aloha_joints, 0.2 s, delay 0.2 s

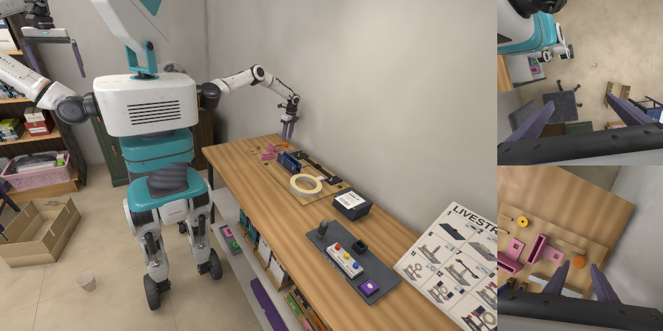R joints -60 115 -60 52 -143 -59 68, 136 -794 73, 0 0 -100, 26 -96 0, 52. L joints -11 135 45 100 -40 104 -141, 339 282 472, 0 0 -100, 0 100 0, 128. Torso joints 398. Base. Camera -866 93 720, 71 -43 -56, -48 -87 6
[-0.189, 2.348, 0.786, 1.737, -0.704, 1.816, -2.465, 1.00, -1.053, 2.015, -1.043, 0.899, -2.488, -1.032, 1.186, 0.40, 0.398, 0.000, 0.000, 0.000]

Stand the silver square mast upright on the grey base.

[-0.190, 2.347, 0.785, 1.739, -0.705, 1.814, -2.464, 1.00, -1.089, 1.960, -0.932, 0.864, -2.561, -0.994, 1.216, 0.40, 0.398, 0.000, 0.000, 0.000]
